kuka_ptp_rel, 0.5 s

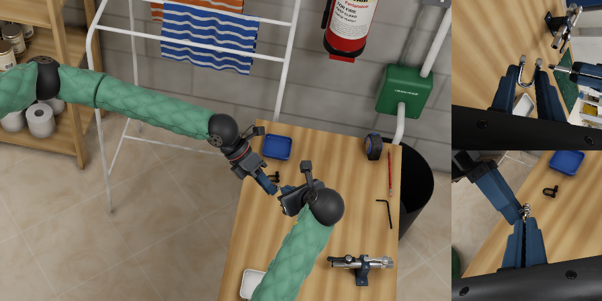R joints 43 24 -26 85 -105 86 -56, 913 -136 194, 13 70 -70, 99 -10 9, 2. L joints 63 27 -73 87 76 -43 -127, 901 -88 150, 32 -70 -64, -12 -70 70, 23. Torso joints 777. Camera 183 -776 1619, 38 47 -80, 83 -56 6

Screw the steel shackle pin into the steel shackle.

R: PTP_REL {A1 -0.23, A2 -0.40, A3 0.08, A4 -0.64, A5 0.62, A6 -0.24, A7 -0.59}
R: GRIP(0.3)
L: PTP_REL {A1 -0.01, A2 0.08, A3 0.03, A4 0.05, A5 0.06, A6 -0.02, A7 -0.06}
L: GRIP(0.0)
